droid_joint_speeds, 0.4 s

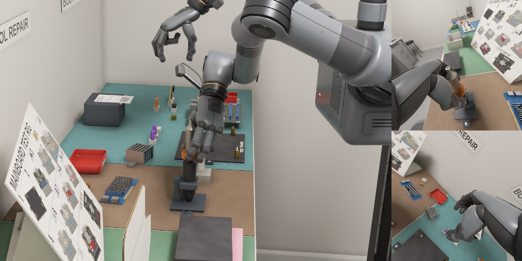R joints 47 104 -25 117 -87 69 -146, 486 -259 284, -1 0 -100, 100 4 -1, 57, tips 17 10 124, 27 83 125, 6 84 124, -13 40 67. L joints 116 38 -107 123 97 -96 -155, 470 68 135, 37 4 -93, 13 -99 1, 45, tips 17 -16 124, 26 -77 124, 6 -77 125, -13 -40 66. Torso joints 593. Base. Camera 601 1472 696, -9 -94 -34, -100 9 3

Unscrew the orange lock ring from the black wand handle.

[-0.01, 0.00, 0.00, 0.00, 0.00, -0.01, 0.00, 0.41, 0.000, 0.000, 0.000, 0.000, 0.000, 0.000, 0.000, 0.000, 0.000, 0.000, 0.000, 0.000, 0.06, 0.28, -0.22, 0.46, -0.75, 0.28, -0.52, 0.53, 0.000, 0.000, 0.000, 0.000, 0.000, 0.000, 0.000, 0.000, 0.000, 0.000, 0.000, 0.000, 0.002, 0.000, 0.000, 0.000]
